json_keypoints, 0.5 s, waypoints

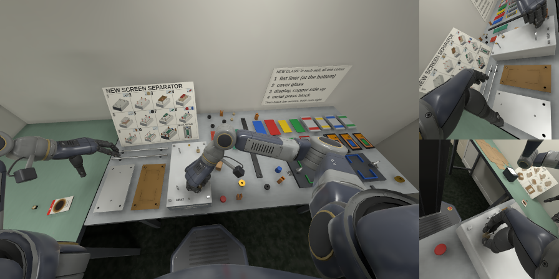R 302 11 90, -1 0 -100, -49 87 0, 11, tips 14 32 125, 24 56 126, 6 59 125, -10 43 56, -22 42 51. L 391 360 173, 0 0 -100, -64 77 0, 96, tips 15 12 123, 21 -106 124, 4 -106 125, -13 -107 122, -28 -104 102. Base. Head -6 52. Camera 108 -6 623, 62 -6 -78, -10 -99 0
{"right": {"points": [302.4, 11.1, 210.1, 309.2, -2.5, 90.0, 294.0, 24.3, 90.1], "thumb": [14.5, 31.6, 124.6], "index": [24.4, 55.9, 125.7], "middle": [5.7, 58.7, 125.4], "ring": [-10.1, 43.1, 55.9], "little": [-21.8, 41.5, 51.1]}, "left": {"points": [391.4, 359.8, 292.7, 354.1, 404.5, 172.8, 428.4, 315.5, 172.6], "thumb": [15.1, 12.0, 123.1], "index": [21.1, -105.7, 124.2], "middle": [4.0, -106.2, 125.3], "ring": [-12.5, -106.9, 121.5], "little": [-28.1, -104.4, 102.2]}, "base": [0.0, 0.0, 0.000], "head": [-0.101, 0.900]}

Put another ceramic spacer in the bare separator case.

{"right": {"points": [313.1, 5.2, 252.0, 327.9, -20.4, 132.0, 299.1, 31.0, 132.0], "thumb": [15.2, 18.9, 124.6], "index": [24.3, 73.5, 125.5], "middle": [5.7, 73.4, 125.3], "ring": [-10.1, 42.5, 60.1], "little": [-21.8, 40.4, 54.7]}, "left": {"points": [391.5, 359.8, 292.7, 354.2, 404.5, 172.8, 428.5, 315.4, 172.6]}, "base": [-0.2, 0.0, 0.000]}
